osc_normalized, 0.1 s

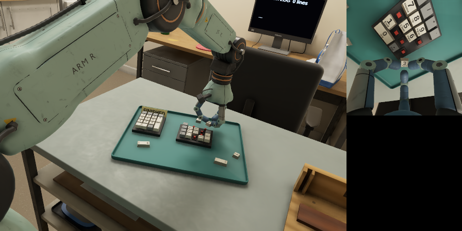R -141 -658 37, 0 0 -100, 70 -72 0, 15, tips 0 -16 133, 14 9 134, -11 7 131. Base. Camera -318 62 468, 35 -79 -50, -88 -46 12

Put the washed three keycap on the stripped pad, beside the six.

[0.000, 0.048, 0.013, -0.005, 0.001, -0.269, 1.00, 0.000, 0.000, 0.000, 0.000, 0.000, 0.000, 0.000, 0.000, 0.000, 0.000, 0.000, 0.000]
